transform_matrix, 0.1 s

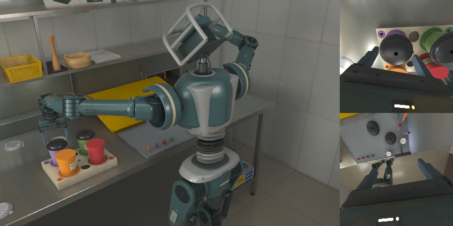R 401 -338 434, 0 0 -100, 0 -100 0, 110. L 530 484 161, 0 0 -100, -28 -96 0, 91. Base. Camera -811 868 902, 70 -57 -43, -64 -77 -2
right matrix: 1.000 0.000 0.000 0.401 0.000 -1.000 0.001 -0.338 0.000 -0.001 -1.000 0.434; gripper: 0.110
left matrix: 0.959 -0.285 0.000 0.530 -0.285 -0.959 -0.003 0.484 0.001 0.003 -1.000 0.161; gripper: 0.091
base: 0.000 0.000 0.000

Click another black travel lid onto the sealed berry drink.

left matrix: 0.959 -0.285 -0.001 0.530 -0.285 -0.959 -0.003 0.474 0.000 0.003 -1.000 0.181
